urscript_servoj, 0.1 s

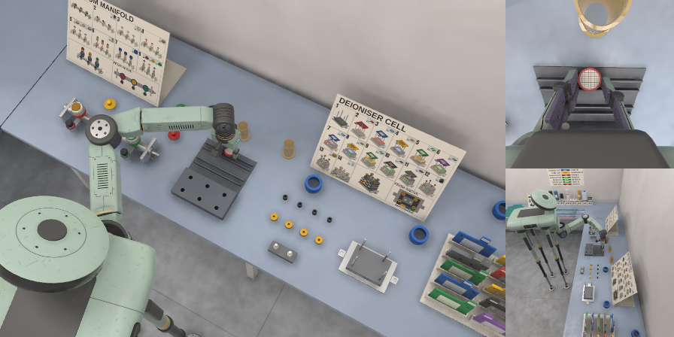R joints -28 100 90 101 80 88 121, 697 -198 33, 1 0 -100, -24 -97 0, 39. Torso joints 602. Base. Camera -63 -516 1771, 38 12 -92, 25 -97 -2
servoj([-0.4912, 1.7472, 1.5673, 1.7609, 1.4019, 1.5367, 2.1113])
rq_move(171)
set_torso([0.602])
set_base([0.000, 0.000, 0.0000])

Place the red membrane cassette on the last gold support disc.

servoj([-0.4851, 1.7485, 1.5697, 1.7535, 1.3980, 1.5437, 2.1131])
rq_move(182)
set_base([0.000, 0.000, 0.0001])
